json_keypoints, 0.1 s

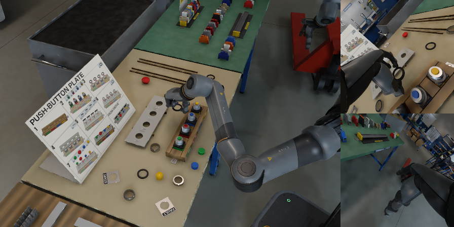R 442 -430 152, 0 0 -100, 58 -82 0, 96, tips 17 -13 122, 29 106 123, 6 107 125, -18 107 121. L 634 309 89, 2 0 -100, -100 -6 -2, 22, tips 17 -20 108, 26 -72 109, 6 -45 63, -13 -42 56. Base. Camera 20 1018 991, 48 -52 -71, -74 -67 0
{"right": {"points": [441.3, -429.7, 272.4, 408.0, -382.4, 152.3, 475.0, -477.0, 152.4], "thumb": [16.9, -12.7, 121.9], "index": [29.1, 106.0, 123.5], "middle": [5.6, 107.0, 124.6], "ring": [-18.0, 106.8, 121.1]}, "left": {"points": [631.2, 309.2, 209.1, 612.9, 307.5, 88.7, 655.1, 310.0, 89.7], "thumb": [16.8, -19.7, 107.7], "index": [26.3, -71.9, 109.0], "middle": [5.6, -45.2, 63.0], "ring": [-13.5, -42.0, 56.5]}, "base": [0.0, 0.0, 0.000]}

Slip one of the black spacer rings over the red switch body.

{"right": {"points": [441.3, -429.6, 272.4, 408.0, -382.5, 152.2, 475.1, -477.1, 152.5]}, "left": {"points": [585.0, 334.2, 210.0, 572.9, 332.8, 89.9, 599.7, 335.0, 90.2], "thumb": [17.4, -24.6, 106.5], "index": [25.3, -66.0, 106.8], "middle": [5.6, -45.2, 62.9], "ring": [-13.3, -41.3, 57.0]}}
